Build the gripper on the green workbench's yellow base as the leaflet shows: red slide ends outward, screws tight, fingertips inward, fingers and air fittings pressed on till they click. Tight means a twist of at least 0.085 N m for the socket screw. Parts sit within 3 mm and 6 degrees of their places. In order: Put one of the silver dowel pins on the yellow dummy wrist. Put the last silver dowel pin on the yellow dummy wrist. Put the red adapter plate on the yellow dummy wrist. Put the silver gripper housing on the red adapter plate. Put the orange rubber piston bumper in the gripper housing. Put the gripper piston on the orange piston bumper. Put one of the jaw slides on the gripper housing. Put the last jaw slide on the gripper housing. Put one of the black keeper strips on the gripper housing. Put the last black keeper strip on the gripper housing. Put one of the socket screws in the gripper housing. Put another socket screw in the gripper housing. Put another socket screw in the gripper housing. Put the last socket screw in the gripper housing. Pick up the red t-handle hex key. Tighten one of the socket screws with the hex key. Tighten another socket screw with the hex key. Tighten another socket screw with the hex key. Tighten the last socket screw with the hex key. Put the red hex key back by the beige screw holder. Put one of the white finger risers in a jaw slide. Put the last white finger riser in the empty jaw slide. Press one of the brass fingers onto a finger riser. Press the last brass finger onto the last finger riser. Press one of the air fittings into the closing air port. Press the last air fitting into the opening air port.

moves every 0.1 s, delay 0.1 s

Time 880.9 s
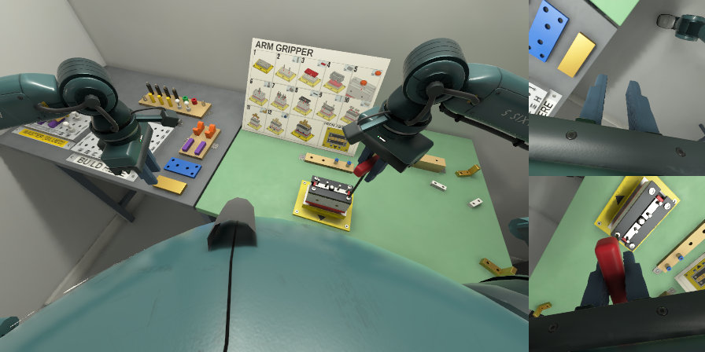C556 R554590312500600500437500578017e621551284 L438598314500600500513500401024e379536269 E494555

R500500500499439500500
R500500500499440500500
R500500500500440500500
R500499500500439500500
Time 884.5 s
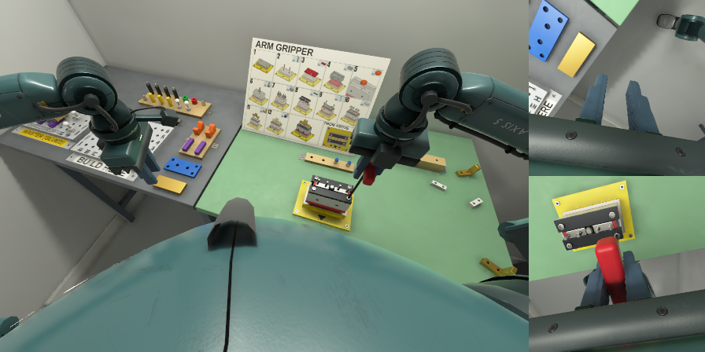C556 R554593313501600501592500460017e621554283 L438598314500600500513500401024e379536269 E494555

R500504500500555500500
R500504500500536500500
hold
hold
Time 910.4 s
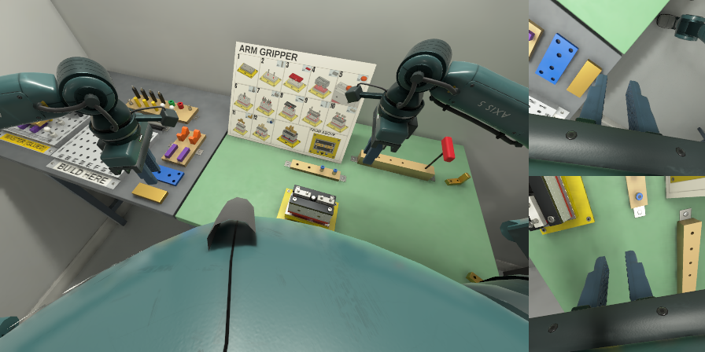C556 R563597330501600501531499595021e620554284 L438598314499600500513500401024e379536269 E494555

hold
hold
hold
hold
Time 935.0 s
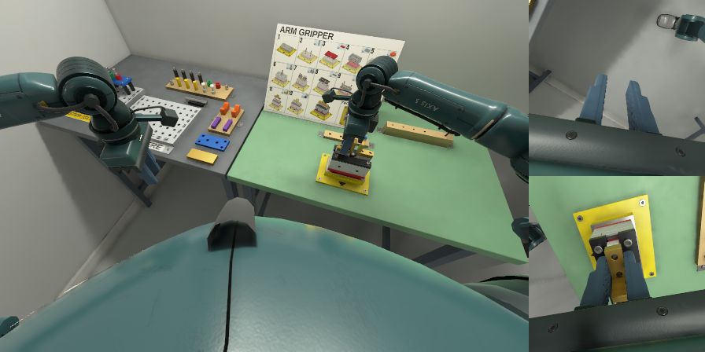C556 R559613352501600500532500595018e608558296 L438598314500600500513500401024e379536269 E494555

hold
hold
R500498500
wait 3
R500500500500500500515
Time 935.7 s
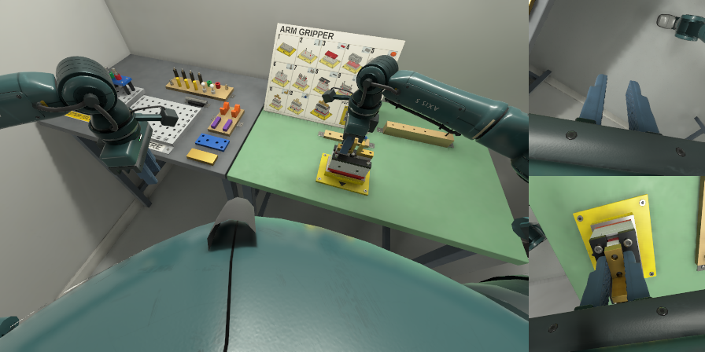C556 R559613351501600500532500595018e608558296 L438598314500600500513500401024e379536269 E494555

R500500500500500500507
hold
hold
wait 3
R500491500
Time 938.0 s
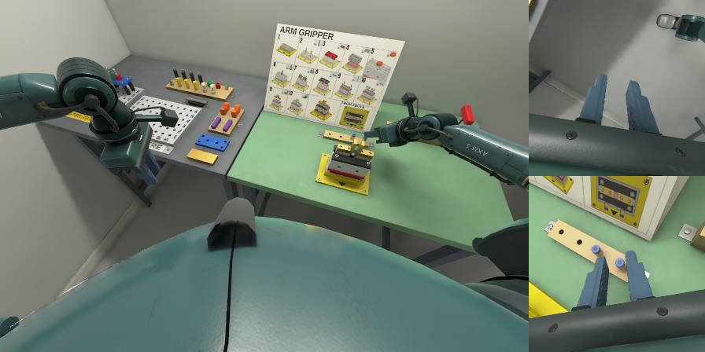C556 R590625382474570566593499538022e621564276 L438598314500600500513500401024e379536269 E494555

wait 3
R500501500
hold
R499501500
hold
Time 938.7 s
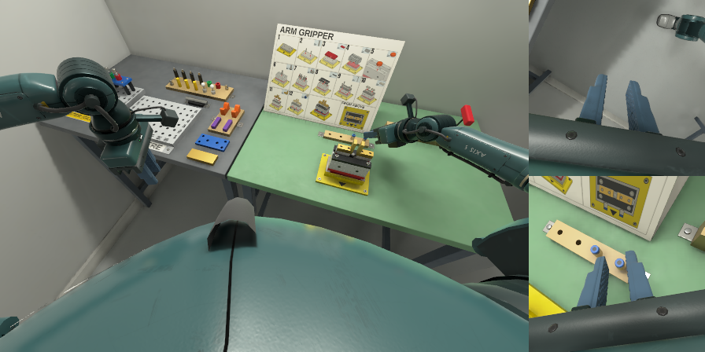C556 R590626382474570566593499538022e621565276 L438598314500600500513500401024e379536269 E494555

hold
R500510503
R499519506500501501500
R498521505
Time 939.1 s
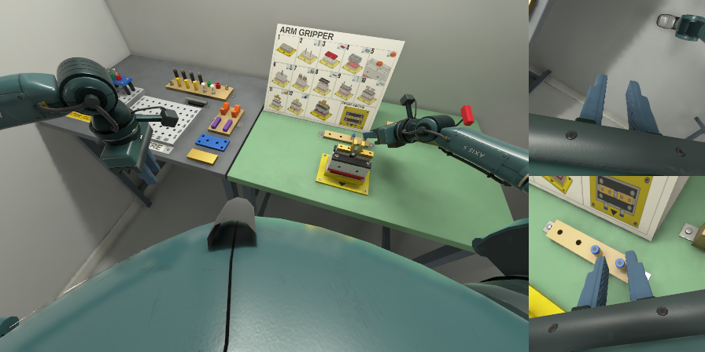C556 R590627383474570566593499538022e620565277 L438598314500600500513500401024e379536269 E494555

R499514503
R500507501
hold
hold
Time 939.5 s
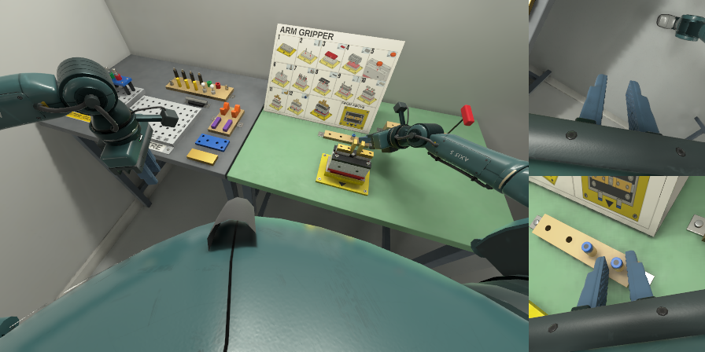C556 R590634384474570566593500537022e617569279 L438598314500600500513500401024e379536269 E494555

R499500500500500500478
hold
hold
hold
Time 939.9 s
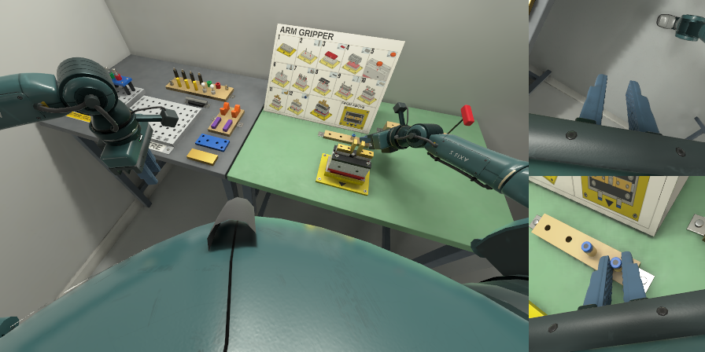C556 R590634384474570566593500537012e617569279 L438598314500600500513500401024e379536269 E494555

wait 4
R500499501
hold
hold
hold
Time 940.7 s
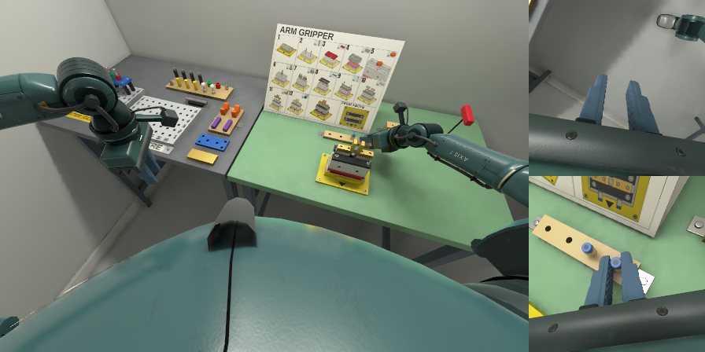C556 R590633384474570566593500537011e617569279 L438598314500600500513500401024e379536269 E494555

R499484498495491500500
R497467496490481500500
R496456494485472499500
R495456491482465497500
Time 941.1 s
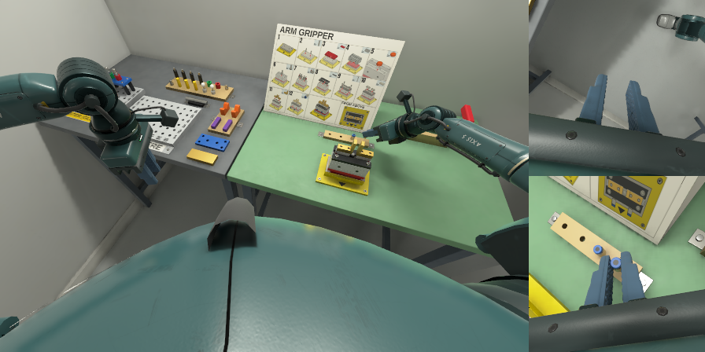C556 R589625383464576554585503552011e617566281 L438598314500600500513500401024e379536269 E494555

R495454489480461495500
R496454485480460493500
R495455479481461490500
R493458473483461487500
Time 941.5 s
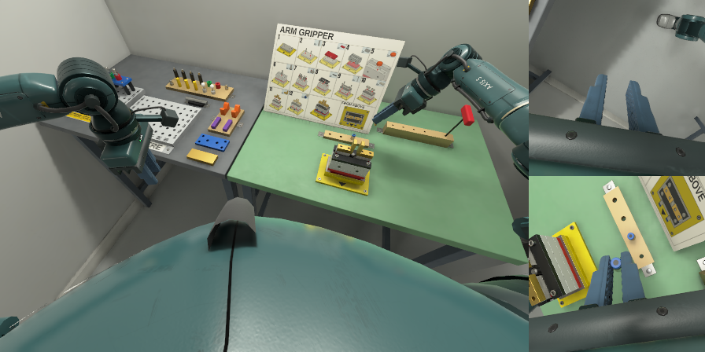C556 R587606378453588508547517587011e608557297 L438598314500600500513500401024e379536269 E494555

R490468465485460484500
R488478459487460482500
R487489456490461480500e508486497
R486495455492461479500e512479494
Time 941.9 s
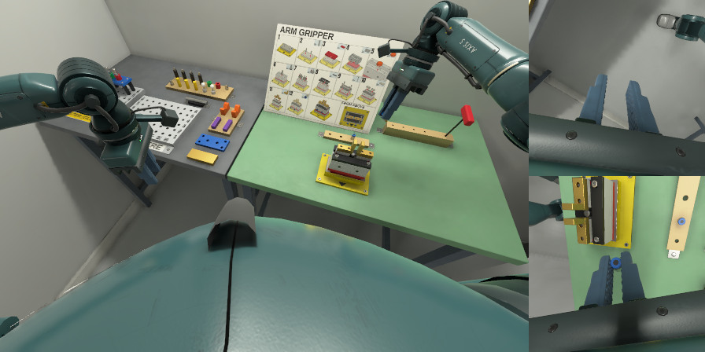C556 R583595365477594474505528596011e600548305 L438598314500600500513500401024e379536269 E494555

R486501456495461478500e511476494
R486505459498462479500e507473497
R487512462501462479500e502474499 Le500500501
R488518465504462479500e498478501
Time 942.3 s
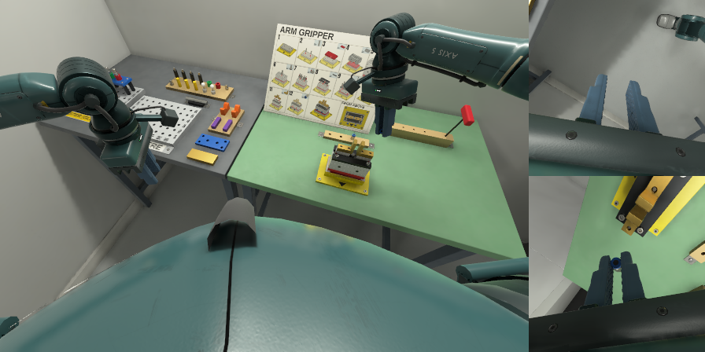C556 R576595346529591470460540582011e605538303 L438598314500600500513500401024e379536269 E494555

R488525471507461481500e493490505
R488530476510461482500e491500507
R488534481512462484500
R488536485514462486500
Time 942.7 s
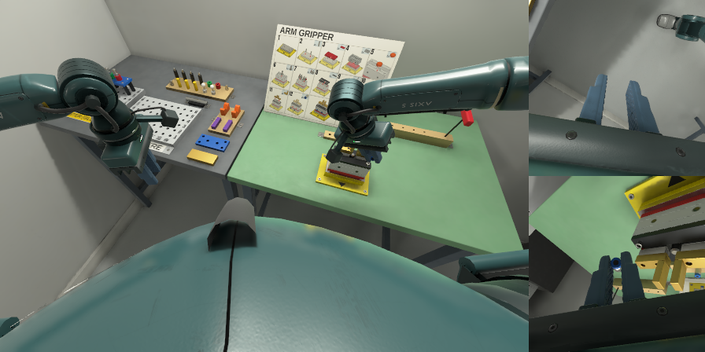C556 R572607334561579507432547557011e602533305 L438598314500600500513500401024e379536269 E494555

R487537489516463489500e487526508
R487536493516466492500e487528507
R493530500510479496500e490522504
R500521507504492498500
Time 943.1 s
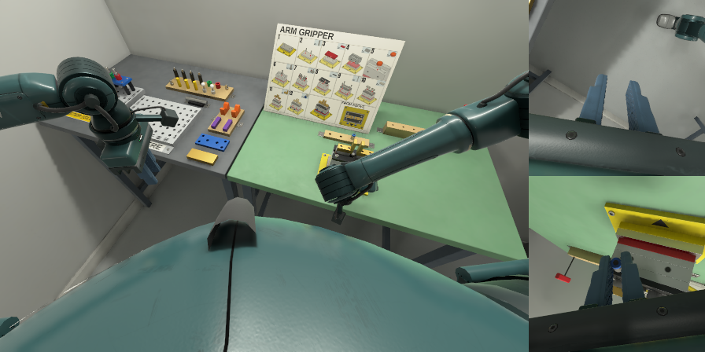C556 R567621330557562553418550529011e596542308 L438598314500600500513500401024e379536269 E494555

R502511508
R501504504
hold
hold
R501500504498501501500
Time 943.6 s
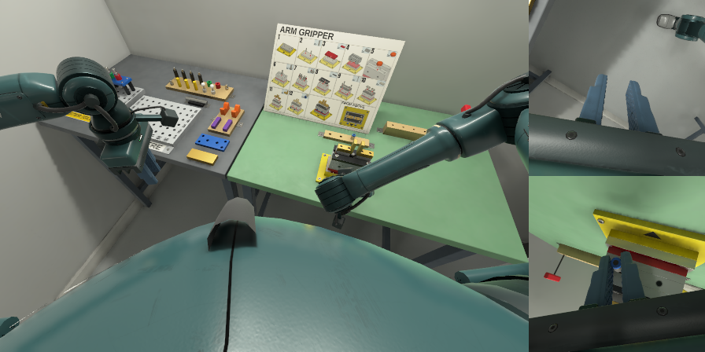C556 R567626332556561556418550528011e594546309 L438598314500600500513500401024e379536269 E494555

R502499508497502501500
R503499508
R502500506
R502500506
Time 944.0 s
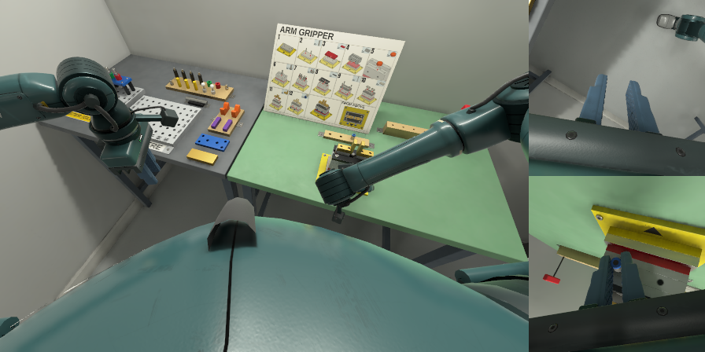C556 R568625335557563553418550528011e595544309 L438598314500600500513500401024e379536269 E494555

R502500506
R502500505
R502500505
R502500506
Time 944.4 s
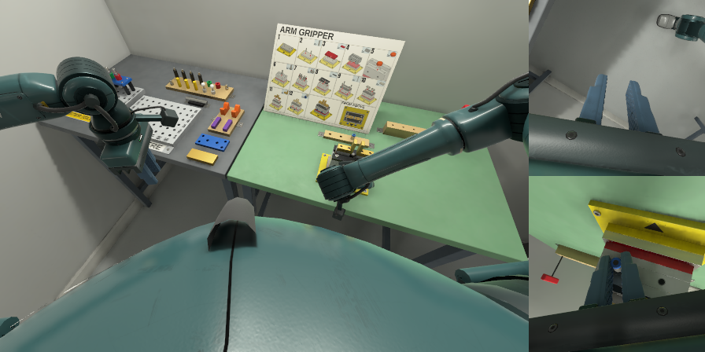C556 R569625337557563553418550528011e596544309 L438598314500600500513500401024e379536269 E494555

R502500506
hold
hold
hold
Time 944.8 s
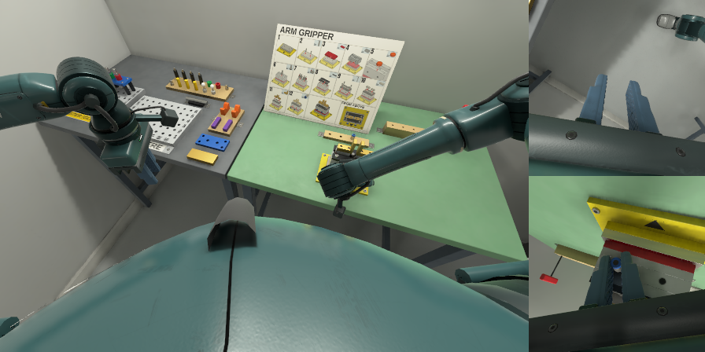C556 R569625338557563553418550528011e596544309 L438598314500600500513500401024e379536269 E494555

R500500501
R499500499
R499500498
hold
hold
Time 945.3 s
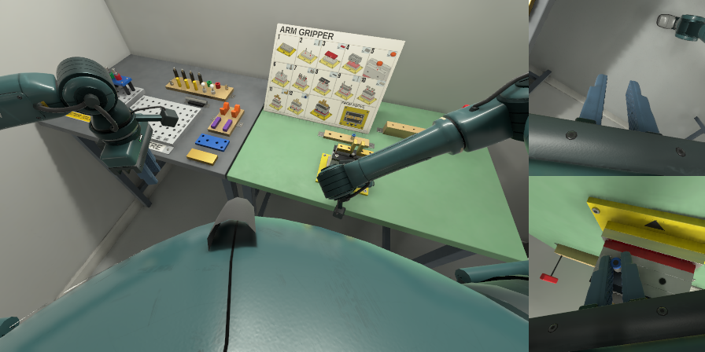C556 R569625338557563554418550528011e596544308 L438598314500600500513500401024e379536269 E494555

R500500499
R500500500499500500514
R500500500499500500511
hold
hold
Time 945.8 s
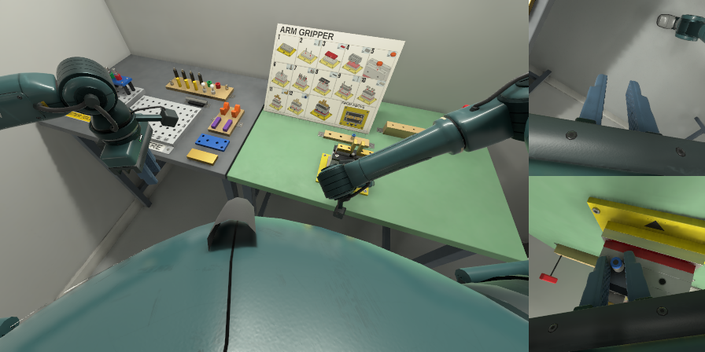C556 R569625338556563553418550527022e596544309 L438598314500600500513500401024e379536269 E494555

hold
hold
R498488489496507502500
R496475479492515504500
R497462481487525508500
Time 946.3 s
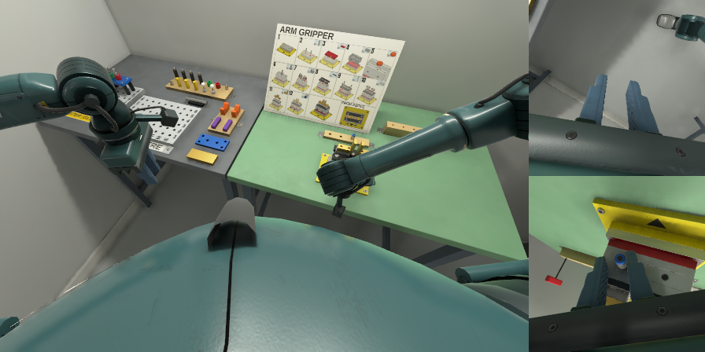C556 R569622335558566547419550531022e596543308 L438598314500600500513500401024e379536269 E494555

R500455490483532511500
R503453501482536515500
R506457511483537518500
R509468523486537520500
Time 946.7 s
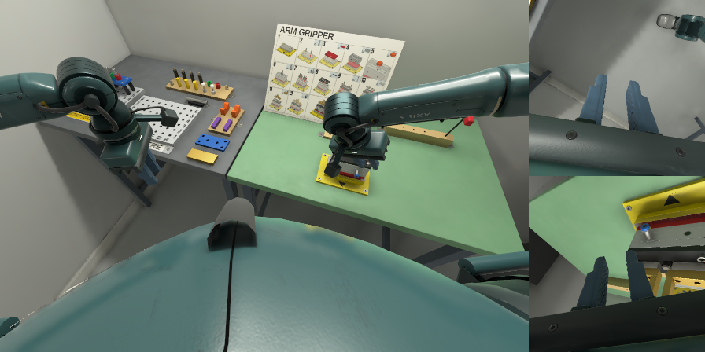C556 R569604332556583503430546555022e602534305 L438598314500600500513500401024e379536269 E494555

R511481534489536521500
R513492542492536522500
R513498545495536523500
R513500547499536523500
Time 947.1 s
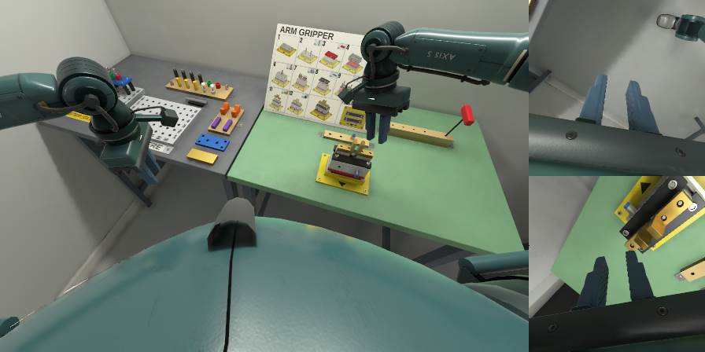C556 R573597347519593468453537580022e604533303 L438598314500600500513500401024e379536269 E494555

R512501548502535522500
R512505548505534520500
R512510547507533520500
R510521544510534519500
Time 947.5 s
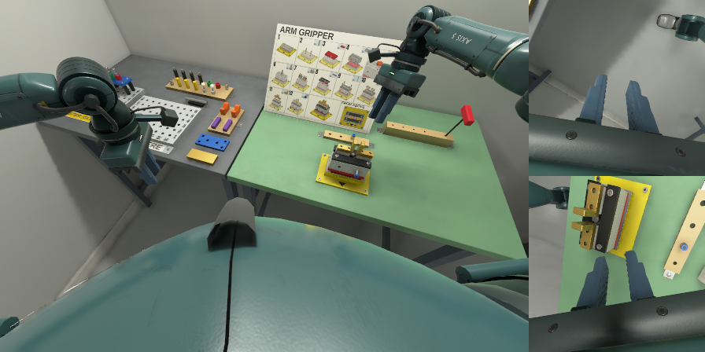C556 R578597367473592473488525596022e599539307 L438598314500600500513500401024e379536269 E494555

R508534539512535519500
R505544530514535517500
R503548521516535514500
R502544514516532511500
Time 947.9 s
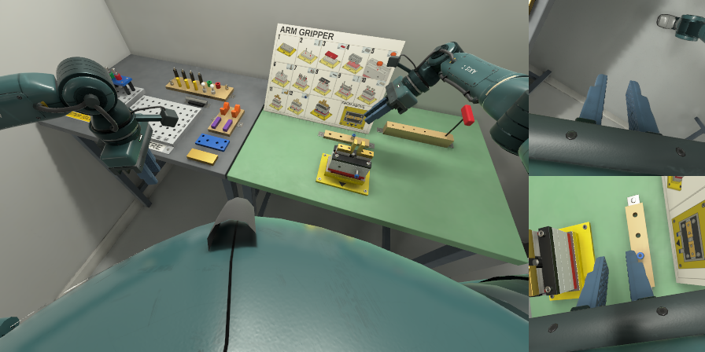C556 R581611382444582510532511594022e599550306 L438598314500600500513500401024e379536269 E494555

R501539509516528509500e531521464
R500528506512521506500
R500515502506510503500
R499504500
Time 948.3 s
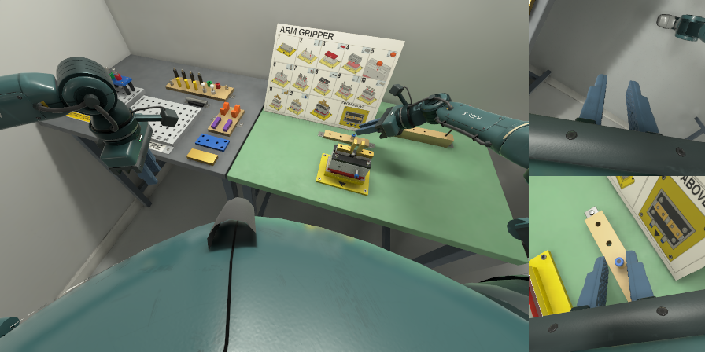C556 R582625386444570544562500578022e612559292 L438598314500600500513500401024e379536269 E494555

hold
hold
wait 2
R499501499
hold
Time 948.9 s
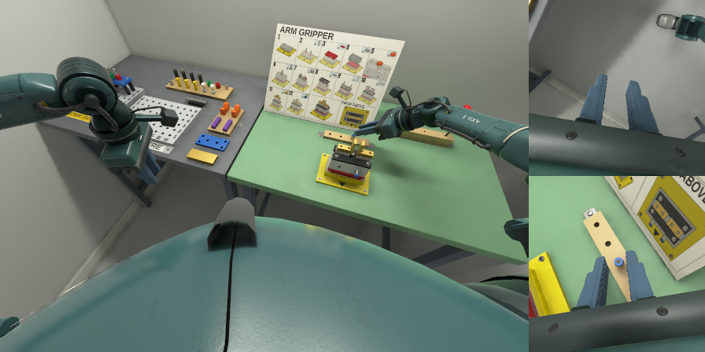C556 R582625385444570545562499578022e612560291 L438598314500600500513500401024e379536269 E494555

hold
hold
R497510503
R495519505500500499500
R494521504
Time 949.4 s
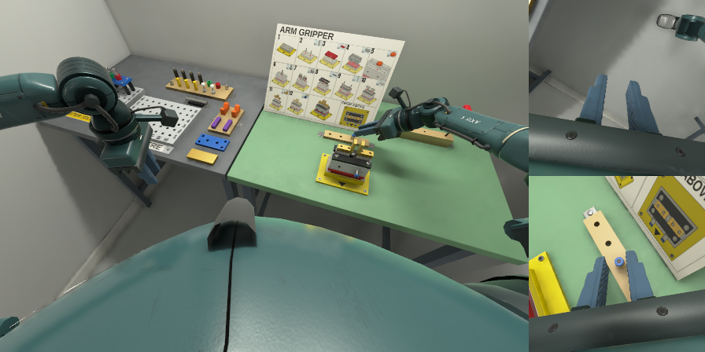C556 R582627386444570545562499578022e611561292 L438598314500600500513500401024e379536269 E494555

R497515503
R499508501500501500500
hold
hold
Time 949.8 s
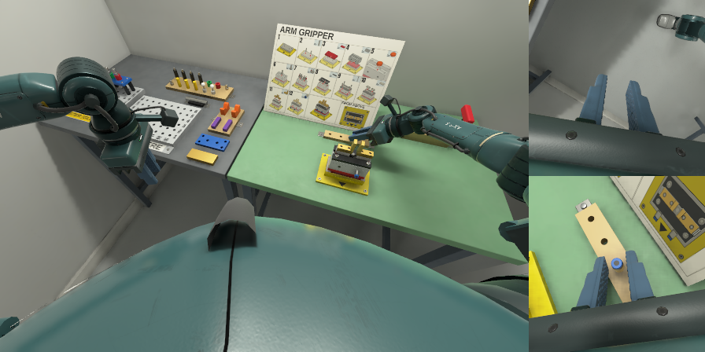C556 R580633387445570545562499578022e607564294 L438598314500600500513500401024e379536269 E494555

R500500500500500500478
hold
hold
hold
